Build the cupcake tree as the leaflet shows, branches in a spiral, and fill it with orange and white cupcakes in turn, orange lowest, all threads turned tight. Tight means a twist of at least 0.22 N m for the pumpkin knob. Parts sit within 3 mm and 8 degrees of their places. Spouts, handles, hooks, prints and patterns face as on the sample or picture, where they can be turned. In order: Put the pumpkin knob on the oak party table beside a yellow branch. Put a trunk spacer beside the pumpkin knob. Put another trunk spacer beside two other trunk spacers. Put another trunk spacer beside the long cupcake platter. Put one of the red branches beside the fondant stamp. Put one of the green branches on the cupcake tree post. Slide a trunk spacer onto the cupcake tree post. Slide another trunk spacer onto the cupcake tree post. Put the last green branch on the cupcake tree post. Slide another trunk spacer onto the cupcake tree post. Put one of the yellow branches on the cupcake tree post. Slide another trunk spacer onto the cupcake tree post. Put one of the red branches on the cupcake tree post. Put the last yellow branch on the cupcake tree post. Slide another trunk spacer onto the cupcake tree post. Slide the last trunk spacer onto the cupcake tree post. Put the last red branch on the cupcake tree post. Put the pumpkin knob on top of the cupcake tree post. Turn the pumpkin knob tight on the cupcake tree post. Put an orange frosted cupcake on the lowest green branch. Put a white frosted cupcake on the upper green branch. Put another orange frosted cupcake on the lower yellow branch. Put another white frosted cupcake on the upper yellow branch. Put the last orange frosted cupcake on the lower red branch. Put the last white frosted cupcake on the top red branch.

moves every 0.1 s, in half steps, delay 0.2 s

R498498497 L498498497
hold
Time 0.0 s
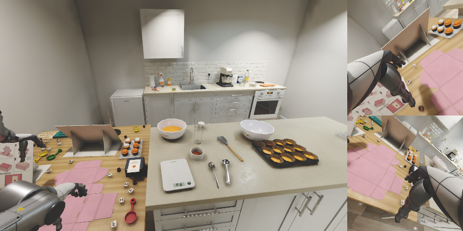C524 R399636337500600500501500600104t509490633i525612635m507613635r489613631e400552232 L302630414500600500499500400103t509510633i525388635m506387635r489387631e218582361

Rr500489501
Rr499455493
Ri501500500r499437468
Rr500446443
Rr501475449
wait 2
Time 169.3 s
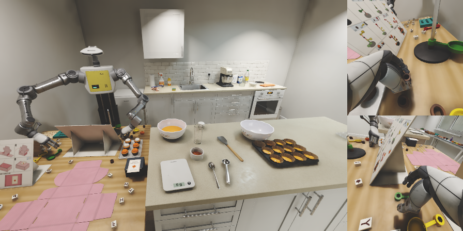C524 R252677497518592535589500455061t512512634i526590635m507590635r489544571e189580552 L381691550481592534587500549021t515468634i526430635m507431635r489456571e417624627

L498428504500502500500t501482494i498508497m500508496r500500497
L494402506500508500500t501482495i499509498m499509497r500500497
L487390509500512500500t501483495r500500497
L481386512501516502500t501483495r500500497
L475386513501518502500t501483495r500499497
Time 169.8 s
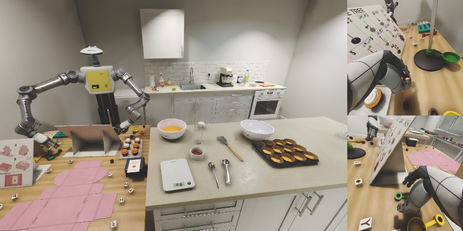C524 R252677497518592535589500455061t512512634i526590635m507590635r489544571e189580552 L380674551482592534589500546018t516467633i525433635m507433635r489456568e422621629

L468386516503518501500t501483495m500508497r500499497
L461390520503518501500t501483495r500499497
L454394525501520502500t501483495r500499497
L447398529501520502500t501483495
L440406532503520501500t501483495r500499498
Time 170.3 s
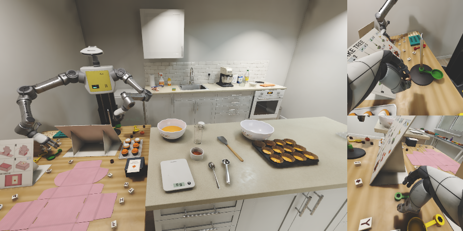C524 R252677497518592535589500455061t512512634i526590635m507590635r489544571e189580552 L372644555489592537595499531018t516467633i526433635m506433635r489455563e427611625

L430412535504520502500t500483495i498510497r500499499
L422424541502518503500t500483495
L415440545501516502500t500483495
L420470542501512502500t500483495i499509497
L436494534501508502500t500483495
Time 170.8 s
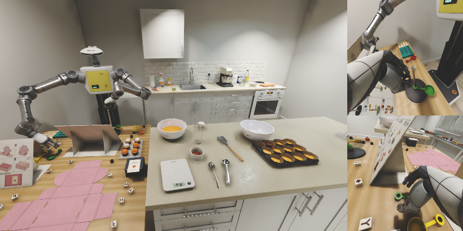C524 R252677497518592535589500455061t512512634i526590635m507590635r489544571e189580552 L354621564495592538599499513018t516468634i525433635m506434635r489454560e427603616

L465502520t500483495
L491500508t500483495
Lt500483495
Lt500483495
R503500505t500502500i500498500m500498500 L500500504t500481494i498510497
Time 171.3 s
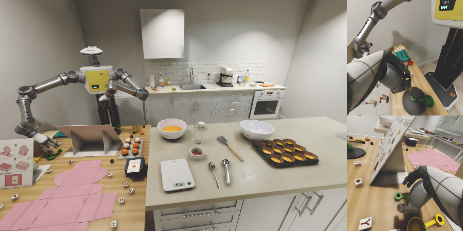C524 R252677497518592535589500455061t512512634i526590636m507590635r489544571e189580552 L342619570497592539600500508018t516468634i526433635m506434635r489454560e423605611

R513512509t501505500i500495500m500495500 L499508506491500501500t500480494m500509497
R523526514t501508500i500492500m500491500 L497516507485500498500t501479493i498512496m500510496
R523536514t502510500i500490500m500490500 L500522507487500499500t501479493
R516540511t502511500i500489500m500489500 L502526506t500479493
R509542506t502510500i500489500m500489500 L502528503t500479493
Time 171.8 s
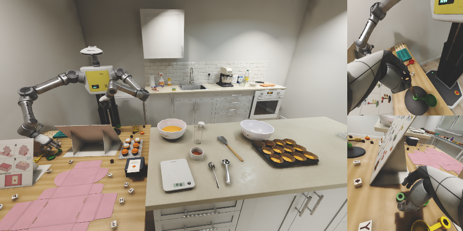C524 R255682498518592535589500455049t513518634i526584636m507583635r489544571e190582552 L342622571498595532600500508017t516467634i526433635m507434635r489454560e423606613

R502540503t502509500i500489500m500489500e526532495 L501526502t500479493
R501522502t501508500i500494500m500495500 L501526502t500480493i498511496
R501504502t500503500i500495500m500496500 L501530502t500480493m499510496
Rt500502499i499497499m500498499 L500544504502500499500t500480494
Rt501510497i499493498m499493498r500500498 L499560503504500500500t500480493
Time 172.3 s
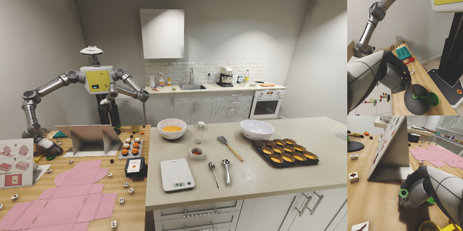C524 R257691499518592535589500455023t515531634i526570636m507570636r489544571e195590551 L342630571497595532600500508017t516468634i526434635m507434635r489454560e423610616

Rt502520494i498490497m499490496r500500497 L501578502508500502500t500479493
Rt502522493i498490497m499490496r500500497 L503590501513500501500t500479494
Rt502522493i498489497m500489496r500500497 L501594502t500479494
Rt502522493r500500497 L499596503t500480494
Rt501521493r500500497 L500596504t500481494i498510497m500508497
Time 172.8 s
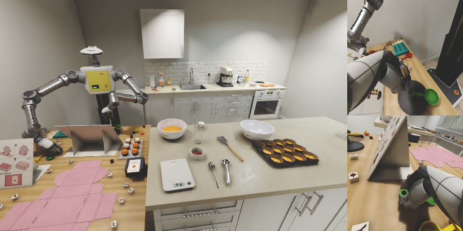C524 R257691499518592535589500455019t516532634i525567635m506568635r489544568e195590551 L342650570497592539600500508017t516468634i526434635m506434635r489454560e419617620

R500498504t501521494r500500497 L502592503t500482494i499509497
Rt501519494i499491497m499490496r500501497 L502578503t500483494m500507497
Rt501518495m499491496r500501497 L500560504t500483495
Rt501516496i499493498m499492497r500501497 L499532503t500482495
Rt500515496r500501498 Lt500479494i498510497m500509497
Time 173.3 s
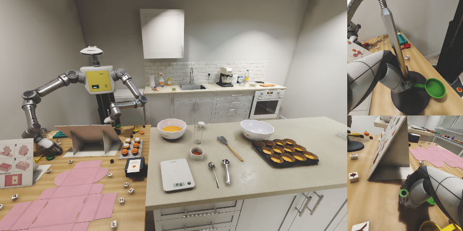C524 R257691499518592535589500455019t515532634i526567635m507567635r489544564e195590551 L342674571497592539600500508018t515468634i526434635m507434635r489454560e414626625

Rt500514496i499494498m500493497r500501498 Lt500478493
Rt500513496r500502499 Lt500478493
Rt500512497m500494498 Lt500479494
Rt500513497i499495499 Lt500480494
R504496502t500516495i499494498m500493497 Lt500481494i498509497m499508497
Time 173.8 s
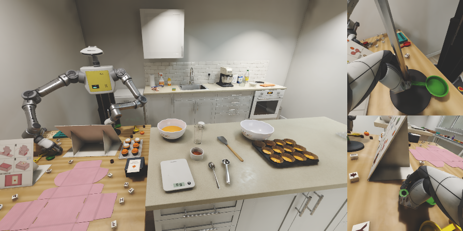C524 R257691499518592535589500455019t515531634i526566635m506567635r489546560e195590551 L342677570497592539600500508017t515468634i526434635m507434635r489454560e412627625

Rt500516495m500492497 Lt500482495
Rt500515496 Lt500483495i498508497m499507497
Rt500515496 Lt500484495
Rt500516496i498493498 Lt500484495
Rt500516495 Lt500481494
R500480507501498502500t500516495 Lt500490498i499504499m500504499
R495448518500492504500t500515495 Lt500499500i500500501m500500501
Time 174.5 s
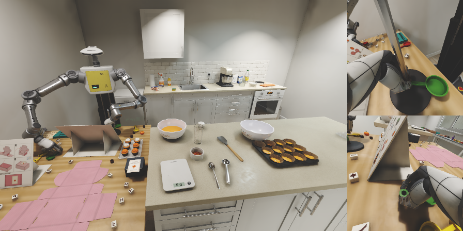C524 R257691499518592535589500455019t515531634i526566635m507567635r489547560e195590551 L342677570497592539600500508018t515469634i526434635m506435635r489454560e412627625

R485428536502482511500t499515496 L502500503t500501500i500499500m500499500
R476430563505470518500t499515496e473424498
R471446580503460524500t499516495m500491496e480426499 L510490486t500501499i500499499m500499499
R469460589502456525500t499516495e486438500 L523478454t500501500i500499500m500499500
R471472592502454525500t499516496e492450498 L543468430500496500500t499504500i500496500m500495500
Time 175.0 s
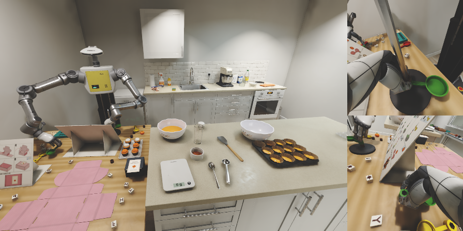C524 R253679507506592538594508467019t516532634i526566635m507568635r489547560e189577551 L342677570497592539600500508021t515471634i526433635m506433635r489454560e412627625

R472482594499454524500t499516496 L567464424500490500500t499507500i499493499m500489500r500502505
R477484598496454524500t499515496 L592466439500488500500t498510500i500488500m500487500r500501506
R482482602495452522500t499515496 L608472469498486501500t498511500i500488500m500487500r500501506
R496478602495452518500t499513496i499494498m500492497 L615484502498486501500t498511500i500489500m500488500r500501506
R517472601496452512500t498512496e514484489 L618492529499484498500t499508500i500491500m500491500
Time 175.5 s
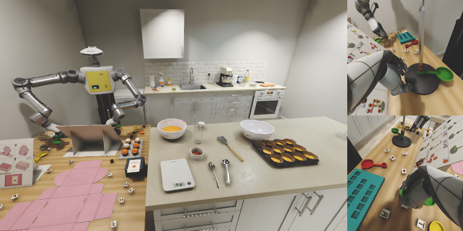C524 R244672532469590531595530507019t516532634i526566635m507568635r489547560e184562553 L356670554495592539599500514037t514477634i526423635m506423635r489455564e415620616

R541470583497450507500t498512496i499495498 L615500545499484498500r500501503
R564472559501448502500t498512497i499496499m500493497 L608506557500484500500
R573478536504446500500t499515496i499494499m499491497 L603512567502484499500r500500501
R572484520503444498500t499518495i499493498m499490496 L595514574502484499500
R564492514502444499500t499518495 L588516581500484500500
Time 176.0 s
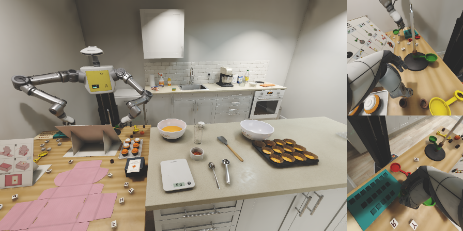C524 R251665554451587508578539548019t515532634i526566635m507568635r489547560e189559549 L387668561488592537596500529061t512488634i526410635m507411635r489456570e429614632

R556496509500444500500t498515496 L582516590500484500500
R550498508498442501500t498514496i498494498m500491496e586508464 L575518595502484499500
R546500509498442501500t498513496i498495498 L570522598502486499500
R545498507498442501500t498512497m500492497 L558522594500490500500
R544496505497442499500t498512497i499495499 L542518580500492500500
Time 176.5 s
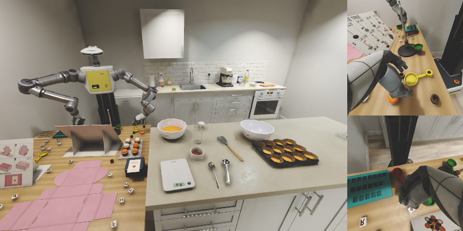C524 R268663556454587482542539582019t516532634i526566635m506568636r489547560e210563538 L412673583483592535590500544062t512489634i526410635m507411635r489456571e439610658

R542494506497442499500t498514496 L525510553
R540492507500442500500t498515496 L509504525
R542488506500442500500t498514496
R542484506500444500500t497512496i499495498e571486492
R543480508500444500500t497511497m500493497
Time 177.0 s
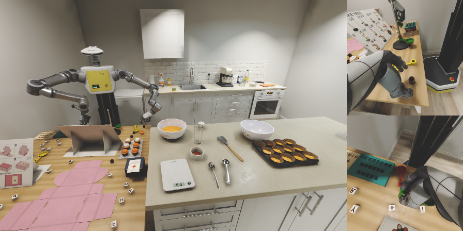C524 R281662556469586461496540591019t515532634i526566636m506568636r489547560e231564532 L423677600481592533587500549062t512489634i526410635m507411635r489456571e441606674

R545474511501442502500t497510497i499496498
R548468512502444503500t497512497i499495499m500492497
R550464511505446504500t497515495i499494498m500491496
R551458513506446506500t498517495i499493498m500490496
R553452516505446508500t497516495
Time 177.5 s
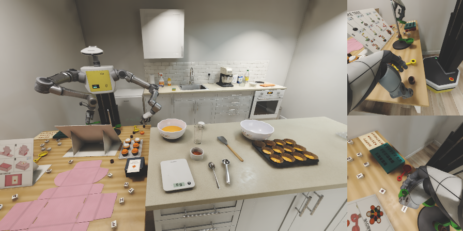C524 R296656557495587451444539573019t515532634i526566635m507568636r489547560e250560531 L423678600481592534587500549062t512489634i526410635m507411635r489456571e441606674

R556444517505448511500t497516495
R560440519503450512500t497515495
R561436521501450513500t497515495i498494498
R561432521501452516500t497515496
R562430522499454517500t497515496
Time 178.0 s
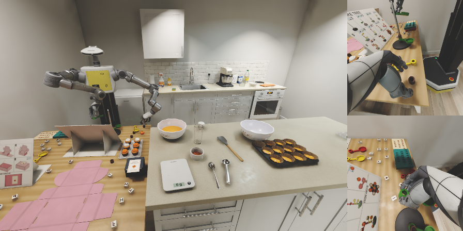C524 R313642561511590458412529537019t516532634i526566635m507568636r489547560e269549534 L423678600481592534587500549062t512489634i526410635m507411635r489456571e441606674

R564430526499456517500t497516496
R565432527496456519500t497516495e577446550
R567434526494456520500t497516495e585426569
R562450527493460519500t497516495e578440569
R548482524494470516500t497515496e561482551
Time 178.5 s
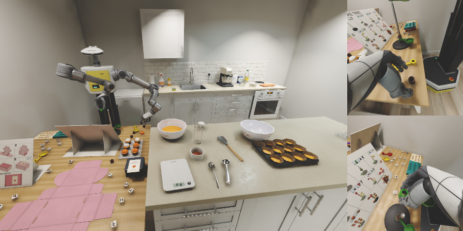C524 R331623567514592463401513495019t515532634i525566635m507567636r489547560e291534544 L423678600481592534587500549062t512489634i526410635m507411635r489456571e441606674

R529502515497480509500t497515496
Rt497515496
Rt496515496i499495499m500491496
R496498500499500498500t496515496 L496496500
Rt496514496
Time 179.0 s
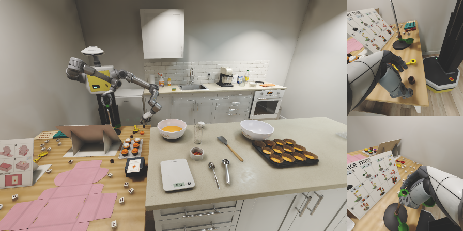C524 R343618572511592463405500470019t515532634i525566635m507567635r489547560e304527556 L423678600481592534587500549062t512489634i526410635m507411635r489456571e441606674

Rt496513496m499492496
Rt496512497i499496499m499492497
R496498500t496511497 L497498502
Rt496511497
Rt496511497
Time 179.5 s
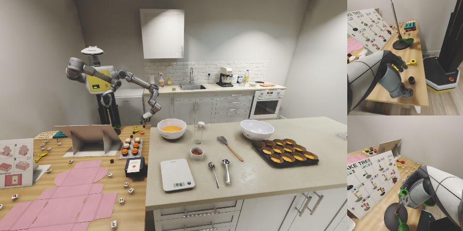C524 R343618572512592463405500470019t515532634i526566635m507568635r489547560e305527556 L423677600481592534587500549062t512489634i526410635m507411635r489456571e441606674

Rt495511497i500497499m500493497
R497498502t495511497
R497500502501500502500t495510497 L495500503t500498500i500502500m500501500
R497506499510498505500t495510497 L484512508t501494500i500506500m500505500
R498514497517496508500t495510497 L473526510t501491500i500509500m500508500
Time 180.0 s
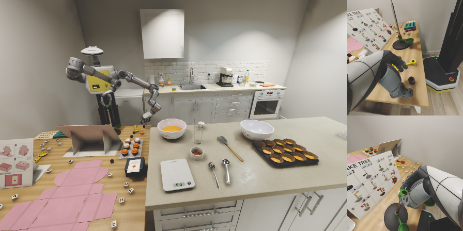C524 R343618572512592463405500470019t515531634i526566635m507568636r489547560e304527556 L422677600481592534587500549062t512489634i526410635m507411635r489456571e441606674

R496520498513496506500t495511497 L477536508t502489500i500510500m500511500
R497524499507498503500t495512497i499496499m500492497 L483542506t502490500i500511500m500511500
R498526501t495513496m500492496 L489542505t502491500i500511500m500511500
R497526502t495513496 L495540503t501491500i500511500m500511500
R497526502t495513496 L497522502t501491500i500505500m500505500
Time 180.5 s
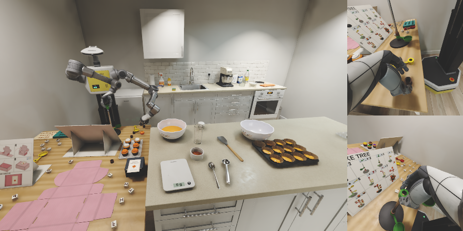C524 R342623571508596472405498468019t515531634i526566635m507568636r489547560e303531553 L418685602481592534587500549038t514477634i526422635m506422635r489456571e439610675

R497528502t495513496 L497506502t501496500i500505500m500505500
R497534502t496514496i499495498m499491496 Lt500502500i500501500m500501500
R497542502499500498500t496514496 Lt500494498i499505498m500505498r500500499
R498560504492500495500t496515496i498494498m499490496 Lt501484496i498507498m500507497r500500497
R496576505486500493500t496517495i498493498m500489496 Lt502478493i498510497m500509496
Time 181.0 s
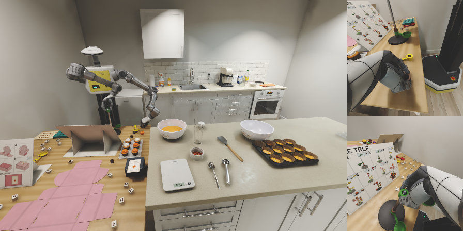C524 R342631572508596472405498468019t516532634i526566635m507568635r489547560e305538553 L417691602481592534587500549021t515470634i526432636m507432635r489456571e437613674

R496586505486500493500t496518494m500488495e528562518 Lt502480493r500500497
R496592505491500494500t496518494i499492497e519580511 Lt502479493i499511496m499511496r500500497
R498596504t496517494e492618495 Lt501480494r500500497
R497594502t495516495e471638488 Lt501480494r500500497
R497580502t495516495i498492498e465628494 L497498499t501480494i498510497m500511496r500499497
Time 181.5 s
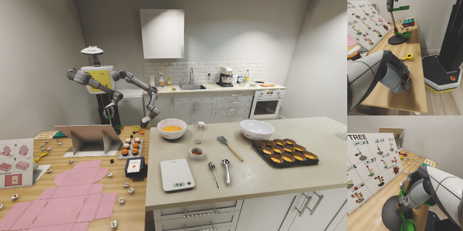C524 R342653572512592463405499468018t516533633i526567635m507568635r489547560e311554556 L417691602481592534587500549018t516467633i526434635m507432635r489456567e437613674

R497562502t496519494e469604501 Lt501479493r500499497
R498532504t496520494e483558504 Lt501479493m500510496r500499497
R498508504t496520494e494520502 Lt501479493
Rt496519494 Lt501479493r500499498
Rt495517495 Lt501479493
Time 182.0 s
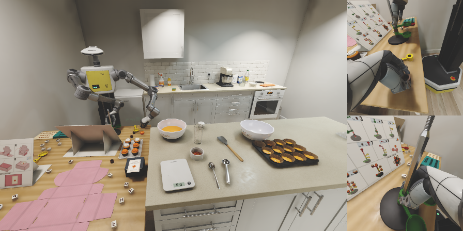C524 R342671572512592464405500468018t516532634i526566635m507568635r489547560e304583555 L417691602481592534587500549018t516468634i526434635m507433635r489455563e437613674

Rt495516495i498493498m500489496 Lt501479493r500499499
Rt495515495i499494498m500490496 Lt501479493
Rt495515495 Lt501479493
Rt495514496 L497498499t501479493
Rt495515495 Lt501479493
Rt495516495i498494498 Lt501479493
Rt495516495 Lt501479493
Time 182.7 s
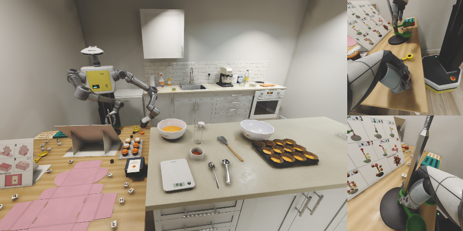C524 R342672572512592463405500468019t516532634i526566635m508568635r489547560e303583554 L417691602481592534587500549018t516468634i526434635m507433635r489454560e437613674

Rt495516495 Lt501479493
Rt497508498i499497499m499495498 L496478500t501479493
Rt500499500i501500500m500499500e496512500 L493444500t501479493
Rm500501500 L489412498500504500500t501479493
R497498502t500499500i500501500 L480394494500506500500t501479493
R488484510499502498500t500499500m500501500e487512494 L468388487501510502500t501479493
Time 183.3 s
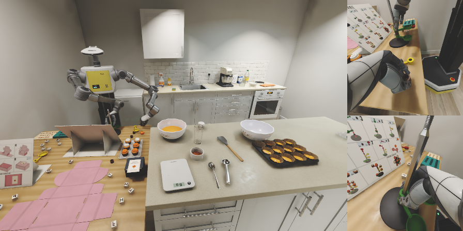C524 R342672572512592464405500468021t515531634i527567636m507569635r489547560e303584554 L417683602481592534587500549017t516468634i526434635m507433635r489454560e438611675

R470462527501506497500t500499500i499501500e477510486 L459388484501512502500t501479493
R443454522505514492500t499496500i499504499m500505500e455498467 L448392479501512502500t501479493
R418460498509526487500t499492500i500510500m500509500r500498505 L439398475501514502500t501479493
R402476470511536484500t498489500i500513500m500511500r500497507 L431404470501514502500t500479493
R403490448510540482500t498489500i500513500m500512500r500497507 L424410466501514502500t500479493
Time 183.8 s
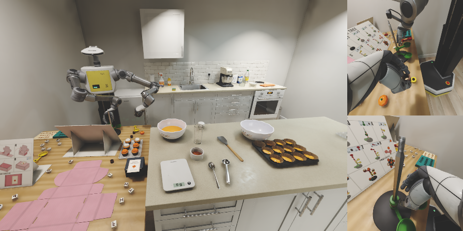C524 R334664576514593465403505475028t515527634i526571635m507572635r489547560e296585550 L407654597485592536592500539017t516468634i526434635m507433635r489454560e445599673

R408498438507540486500t498489500i499512500m499511500r500499506 L419420466501514502500t500479493
R411502436506540487500m499508500 L414424465501516502500t500479493
R416502435504542488500t499497500r500500503 L409432466500516500500t500479493
R418498431503542491500m500502500 L404438462500514500500t500479493
R421492432504542495500 L403446460501512502500t500479493
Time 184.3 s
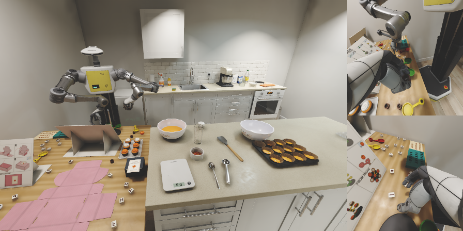C524 R309663561515593466403521513060t512512634i526589636m507589635r489544570e263582536 L385631588491592538597500525017t516468634i526434635m507433635r489454560e445596656

R422486434502544499500 L399454458499512503500t500479493
R427476435502548503500 L395466455499512503500t500479493
R433466441505548508500 L394478456498512501500t500479493
R440458448509548513500 L401488461498510501500t500479493
R448452452510550515500 L417500467498506501500t500479493
